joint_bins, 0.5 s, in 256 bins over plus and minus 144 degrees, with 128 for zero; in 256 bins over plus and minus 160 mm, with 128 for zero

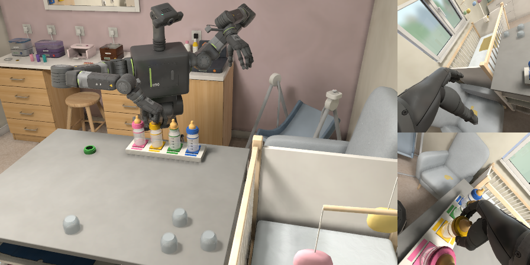R joints 116 52 -102 115 105 -51 -8, 452 -113 135, 1 0 -100, 38 92 0, 46, tips 12 15 124, 24 75 125, 6 75 124, -10 42 57, -21 40 52. L joints 19 129 26 126 102 -67 63, 398 288 347, 17 3 -98, -96 -20 -18, 96, tips 15 12 123, 21 -106 124, 4 -106 125, -13 -107 122, -28 -104 102. Torso joints 186. Base. Camera 1852 -320 848, -85 24 -47, 29 96 -2

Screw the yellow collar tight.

135 123 122 138 100 117 190 82 128 128 128 128 128 128 128 128 128 128 129 127 128 129 127 128 128 128 128 128 128 128 255 128 128 128 128 128 128 128 128 128 128 128 128 128 128 128 128 128 128 128
